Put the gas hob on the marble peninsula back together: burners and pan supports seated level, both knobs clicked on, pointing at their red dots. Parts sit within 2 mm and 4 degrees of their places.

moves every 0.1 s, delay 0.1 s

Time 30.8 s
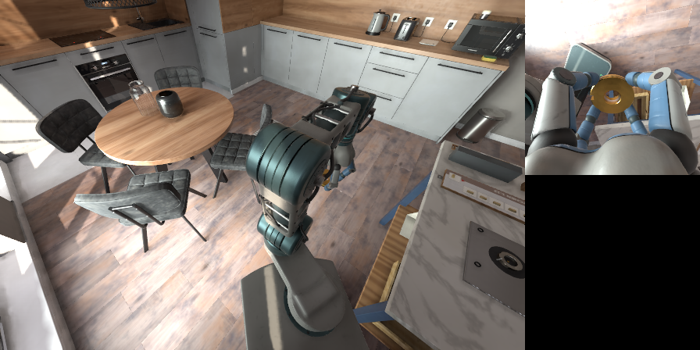C550 R552623351500600500600500493067t500458657i542500657m500544657r456500657e507550296 E489549

Rm494464484r537499485 B536497419
Rm494464484r537499485 B535497420
Ri469499487m494464484r536499485 B534497422
Ri469499487m494464484r536499485 B534497424
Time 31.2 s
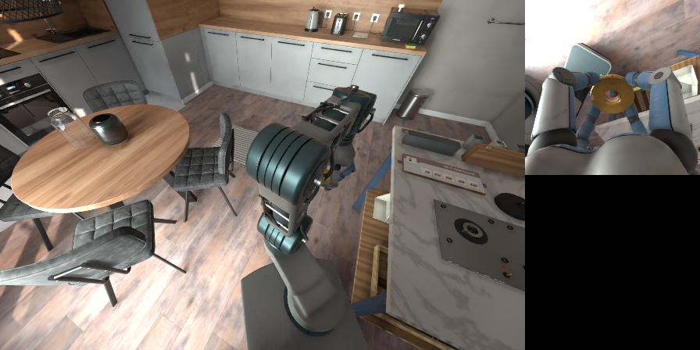C550 R552623351500600500600500493067t500458657i542500657m500544657r456500657e507550296 E489549

Ri469499487m494464484r537499485 B533497426
Ri469499487m494464484r537499484 B532497429
Ri469499487m494464484 B530497433
Ri469499487m494464484 B528498437
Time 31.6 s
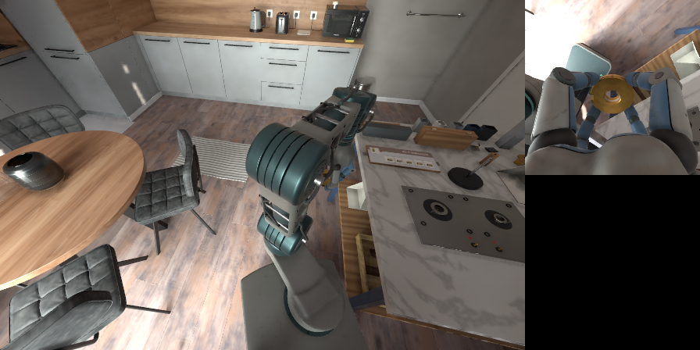C550 R552623351500600500600500493067t500458657i543500657m500544657r456500657e508550298 E489549

Ri469499487m494464484r537499485 B527498441
Rt499522493i469499487m494464484r536499485 B525498445
Ri469499488m494464485r537499485 B522498449
Ri469499488m494464485r537499485 B520498455
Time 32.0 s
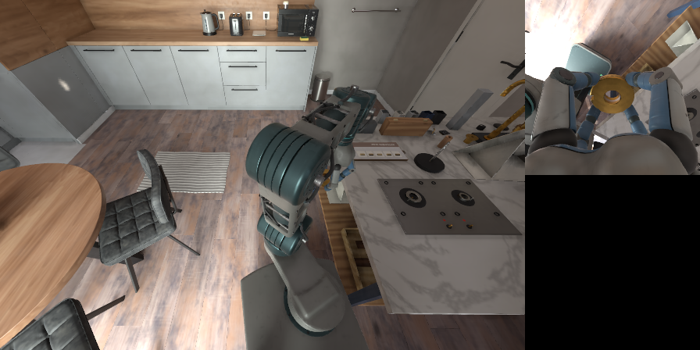C550 R552623351500600500600500493067t500458657i543500657m500544657r456500657e507550297 E489549

Ri469499488m494464485r537499485 B518499460
R499500500i469499488m494464485r537499485 B515499467
Ri469499488m494464485r537499485 B512499472
Ri469499488m494464485r537499485 B509499477
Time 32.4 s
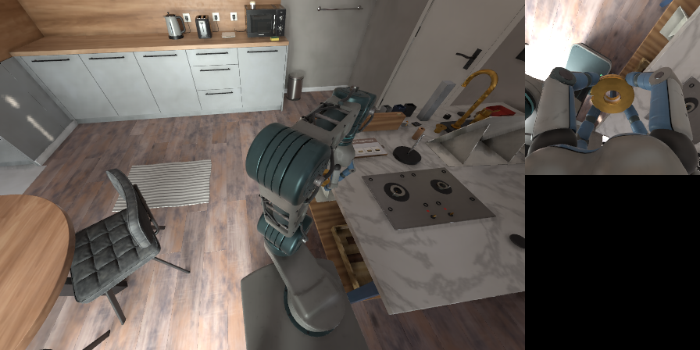C550 R552623351500600500600500493067t500458657i543500657m500544657r456500657e507550296 E489549

Ri469499488m494464485r537499485 B507499483
Ri469499488m494464485r537499485 B504499489
Ri469499488m493464485r537499485
Ri469499488m493464485r537499485
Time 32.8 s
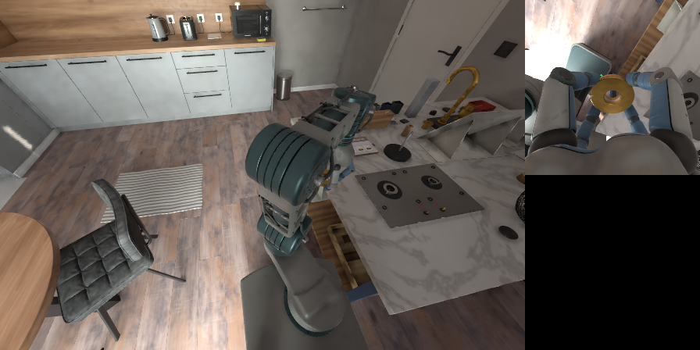C550 R552623351500600500600500493067t500458657i543500657m500544657r456500657e507550295 E489549

Ri469499488m493464485r537499485
Ri469499488m493464485r537499485
Ri469499488m493464485r537499485
Ri469499488m493464485r537499485
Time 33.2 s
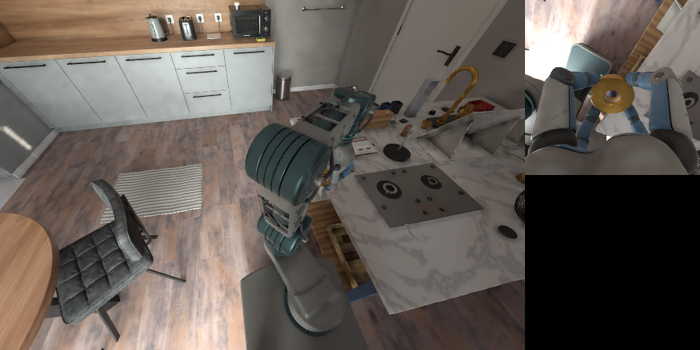C550 R552623351500600500600500493067t500458657i543500657m500544657r456500657e507550296 E489549

Ri469499488m493464485r537499485
Ri469499488m493464485r537499485
Ri469499488m493464485r537499485
Rt499522493i469499488m493464484r537499485
Rt499522493i469499488m493464484r537499485 B500500500
Rt499522493i469499488m493464484r537499485 E490499
Rt499522493i469499488m493464484r537499485 E468497
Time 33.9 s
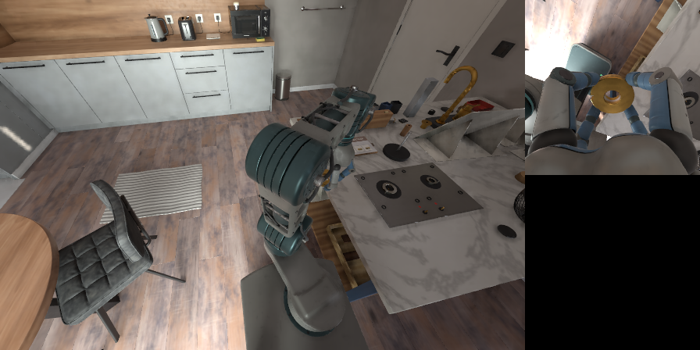C550 R552623351500600500600500493067t500458657i543500657m500544657r456500657e507550296 E489549

Rt499522493i469499488m493464484r537499485 E437494
Rt499522493i469499488m493464484r537499485 E405492
Rt499522493i469499488m493464484r537499485 E378489
Rt499522493i469499488m493464484r537499485 E360488
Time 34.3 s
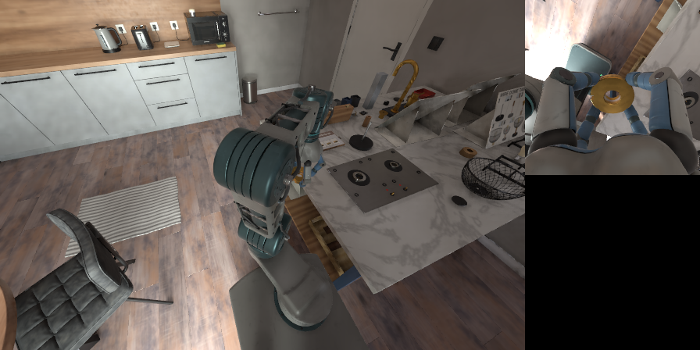C548 R514624361500600500598500522067t500458657i543500657m500544657r456500657e487551295 E472548

Rt499522493i469499488m493464484r537499484 E352487
Rt499522493i469499488m493464484r537499484 E356487
Rt499522493i469499488m493464484r537499485 E370488
Rt499522493i470499488m493464484r537499485 E394491
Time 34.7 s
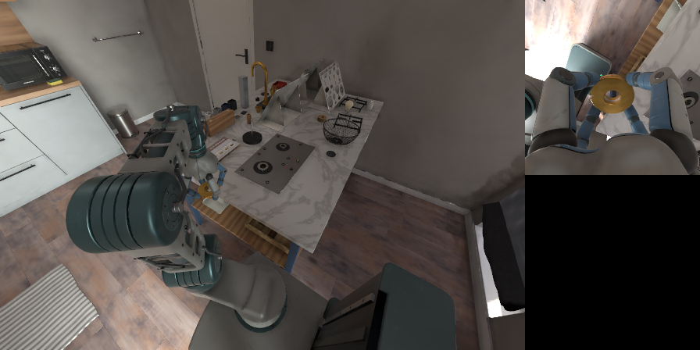C546 R440625349500600500570500571067t500458657i543500657m500544657r456500657e453552278 E440545

Rt499522493i470499488m493464484r537499485 E427494
Rt499522493i470499488m493464484r537499484
Rt499522493i470499488m493464484r537499484
Rt499522493i470499488m493464484r537499484
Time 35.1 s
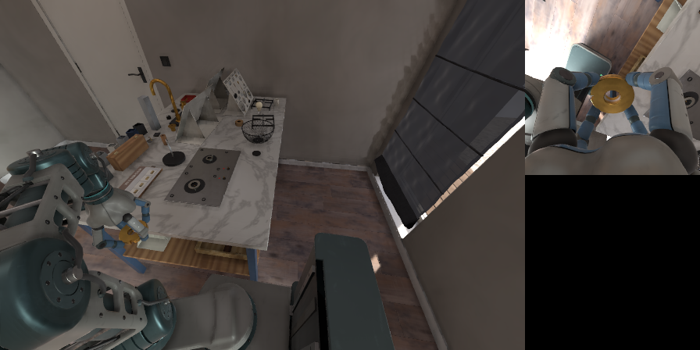C544 R399625318500600500538500592067t500458657i543500657m500544657r456500657e437553257 E418543

Rt499522493i470499488m493464484r537499484
Rt499522493i470499488m493464484r537499484
Rt499522493i470499488m493464484r537499484
Rt499522493i470499488m493464484r537499484
R500500502t499522493i470499488m493464484r537499484
R500501507t499522493i470499488m493464484r537499484
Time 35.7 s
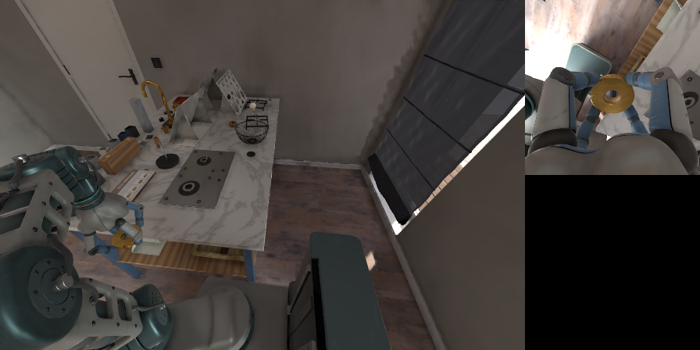C544 R398625317500600500537500593067t500458657i543500657m500544657r456500657e437553257 E417543

R501504515t499522493i470499488m493464484r537499484
R501507526t499522493i470499488m493464484r537499484
R502509538t499522493i470499488m493464484r537499484
R502512549t499522493i470499488m493464484r537499484
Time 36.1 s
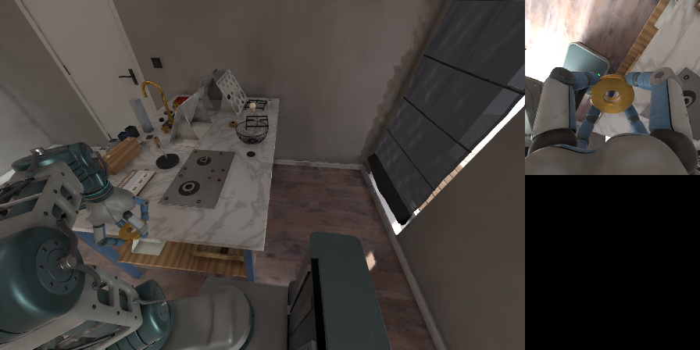C544 R398628325500600500537500593067t500458657i543500657m500544657r456500657e434552262 E417543

R502514555t499522493i470499488m493464484r537499484
R503515558t499522493i470499488m493464484r537499484
R503515559t499522493i470499488m493464484r537499484
R503515559501500501500t499522493i470499488m493464484r537499484
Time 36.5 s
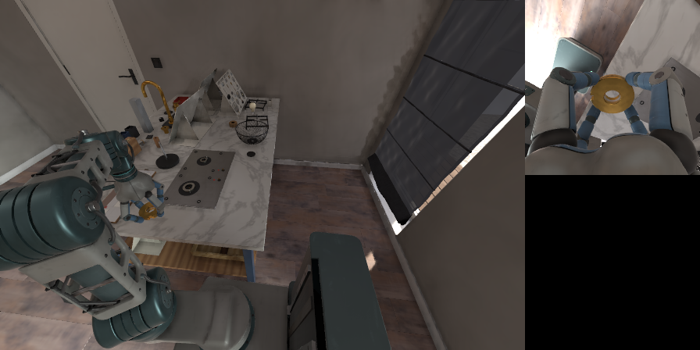C544 R399635352501600499537501593067t500458657i543500657m500544657r456500657e426553288 E417543

R503515559i470499489m493464485r537499485
R503515558i470499489m493464485r537499485
R503515559t499522493i470499488m493464484r537499484
R502515559t499522493i470499488m493464484r537499484
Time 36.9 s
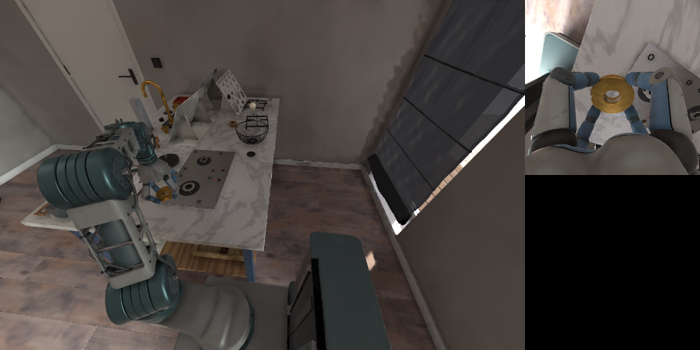C544 R400642378500600499537501593067t500458657i543500657m500544657r456500657e423559312 E417543

R502514557t499522493i470499488m493464484r537499484
R502513553i470499489m493464485r537499485
R502512548i470499489m493464485r537499485
R502510540t499522493i470499488m493464484r537499484
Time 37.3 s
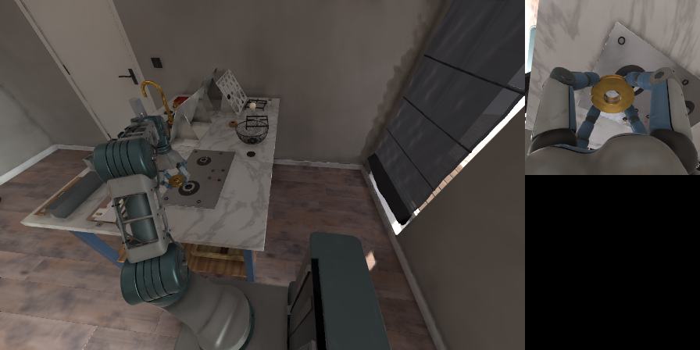C544 R401648401500600499537501593067t500458657i543500657m500544657r456500657e423569334 E417543

R501510531t499522493i470499488m493464484r537499484
R500512519t499522493i470499488m493464484r537499484
R500513510i470499489m493464485r537499485
R500511504501499500500i470499489m493464485r537499485
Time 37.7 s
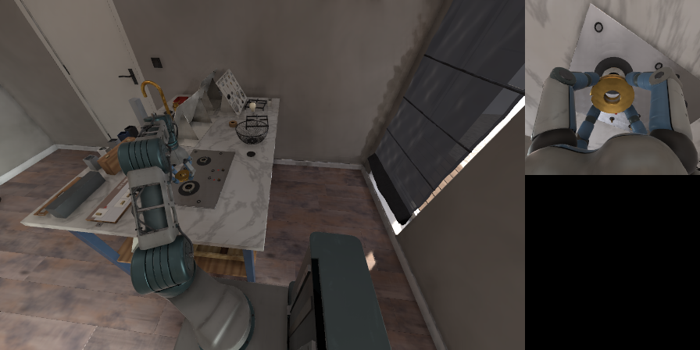C544 R402653410500600499537500593067t500458657i543500657m500544657r456500657e423575342 E417543

R500507501i470499489m493464485r537499485
R500503500t499522493i470499488m493464484r537499484
Rt499522493i470499488m493464484r537499484
Ri470499489m493464485r537499485
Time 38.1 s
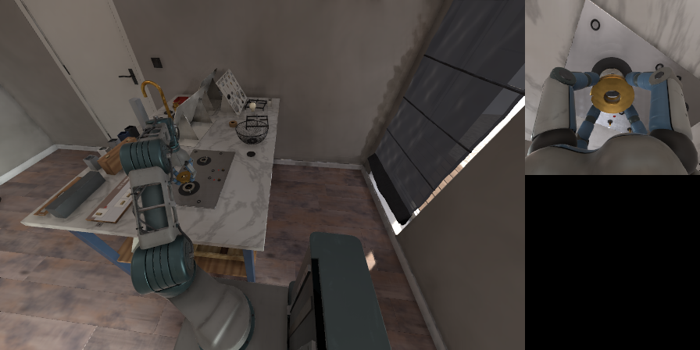C544 R402655411500600500536500593067t500458657i543500657m500544657r456500657e423576343 E417543

Ri470499489m493464485r537499485
Ri470498489m493464485r537499485
Rt499522493i470498488m493464484r537499484
R500502499i470498489m493464485r537499485
R500507499i470498489m493464485r537499485
R500514499i470498489m493464485r537499485
R501521500i470498489m493464485r537499485
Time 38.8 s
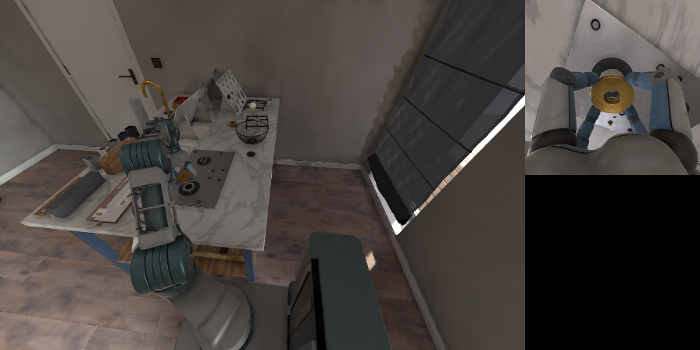C544 R402657411500600500536500593067t500458657i543500657m500544657r456500657e423576343 E417543

R501523499500499500500i471498489m493464485r537498485
R501520499i471498489m493464485r537498485
R500515500t499522493i471498489m493464485r537498484
R500511500t499522493i471498489m492464485r537498484
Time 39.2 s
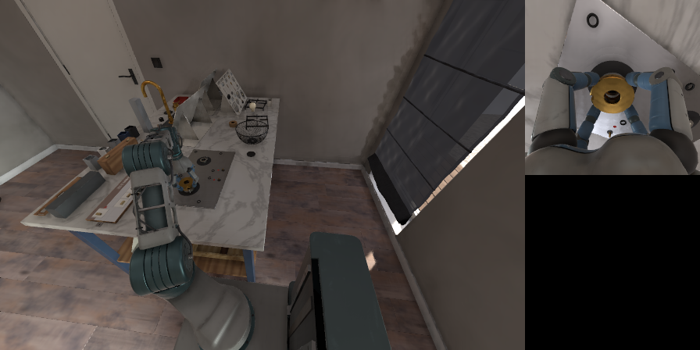C544 R402667411500600500535500593067t500458657i543500657m500544657r456500657e422579345 E417543

R500507500t499522493i471498489m492464485r537498484
R500505500t499522493i471498489m492464484r537498484
R500506500t499522493i471498489m492464485r536498485
R500506500t499522493i471498489m492464485r536498485
